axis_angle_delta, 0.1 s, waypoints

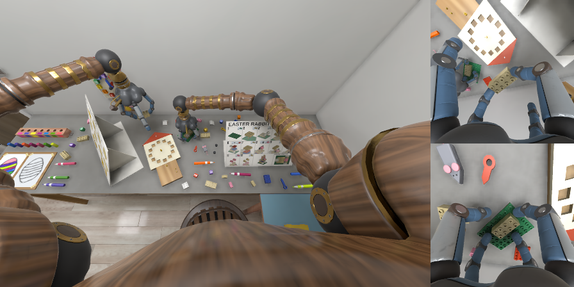R 667 68 29, 0 0 -100, 69 72 0, 73, tips 0 -46 179, 46 0 179, 0 47 180, -52 0 179. L 696 289 247, -5 -2 -100, -33 94 0, 57, tips 0 37 178, 115 0 177, 0 -39 178, -115 0 177. Base. Camera 103 -9 856, 48 -9 -87, -18 -98 0

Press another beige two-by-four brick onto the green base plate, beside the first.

right position: 0.0 0.0 0.7; rotation: -0.46 0.88 -0.07 0.2; gripper: 7.6; thumb: 0.0 0.0 0.0; index: 0.0 0.0 0.0; middle: 0.0 0.3 0.1; ring: -0.2 0.1 -0.1
left position: 0.0 0.0 0.0; rotation: 0.68 -0.57 -0.46 0.5; gripper: 4.2; thumb: 0.0 -2.6 -1.3; index: 0.0 0.0 0.0; middle: 0.0 4.0 -2.2; ring: 0.0 0.0 0.0
